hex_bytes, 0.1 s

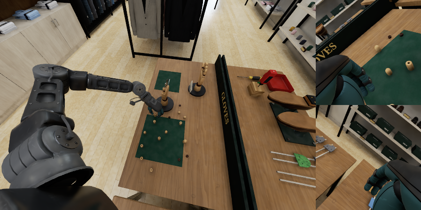R 484 398 -280, 0 100 1, 100 0 -6, 56, tips 15 11 124, 24 82 125, 6 82 125, -10 41 66. L -17 674 380, 1 100 -1, -93 1 37, 27, tips 15 -25 125, 24 -68 126, 7 -68 126, -10 -40 66. Base. Head 53 56. Camera 1521, 0 83 56, 100 0 0

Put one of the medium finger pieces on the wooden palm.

8008008008008008006B780080080080080080080080080080080080080D8028757FB7F57F0B6C800800800800800800800800800800800800800800800800800
